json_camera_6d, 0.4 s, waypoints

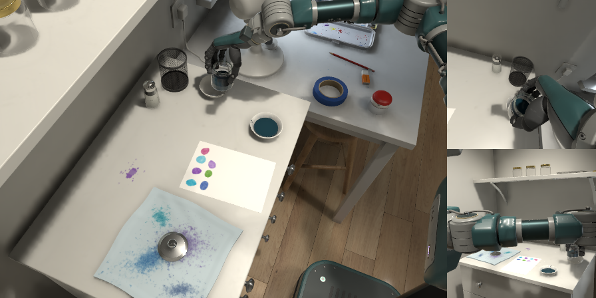R -9 -205 1003, -21 75 63, -81 -49 31, 52, tips 15 12 124, 21 77 125, 4 81 125, -13 78 122, -27 75 109. Camera 816, 3 -55 -84
{"arm": {"position": [-0.009, -0.205, 1.003], "rotation": [-0.541, 0.445, -0.713, -0.814, -0.489, 0.313], "gripper": 0.052, "thumb": [0.015, 0.012, 0.124], "index": [0.021, 0.077, 0.125], "middle": [0.004, 0.081, 0.125], "ring": [-0.013, 0.078, 0.122], "little": [-0.027, 0.075, 0.109]}}

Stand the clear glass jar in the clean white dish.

{"arm": {"position": [-0.027, -0.213, 1.020], "rotation": [-0.567, 0.430, -0.702, -0.793, -0.516, 0.324], "gripper": 0.037, "thumb": [0.014, 0.038, 0.119], "index": [0.020, 0.066, 0.123], "middle": [0.004, 0.067, 0.122], "ring": [-0.013, 0.075, 0.121], "little": [-0.027, 0.075, 0.109]}}
